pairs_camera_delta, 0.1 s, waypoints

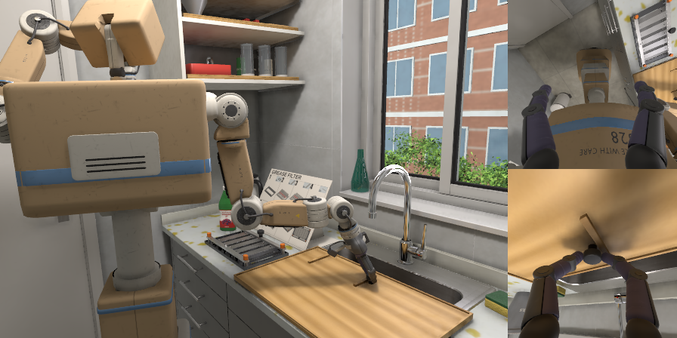R 355 323 1035, 44 88 18, -6 -17 98, 26, tips 0 -22 146, 0 21 146. L -412 -134 1144, 4 98 17, 98 -7 19, 126, tips 0 75 146, 0 -74 147. Base. Camera 552, -4 -98 -17

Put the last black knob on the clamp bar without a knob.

R: position x=+0 y=+0 z=+0 rotation rx=-0.3 ry=+0.4 rz=+0.7 grip=-17 thumb thumb_x=+0 thumb_y=+7 thumb_z=-3 index index_x=+0 index_y=-12 index_z=-4 | L: position x=+0 y=+0 z=+1 rotation rx=+0.1 ry=+0.0 rz=+0.0
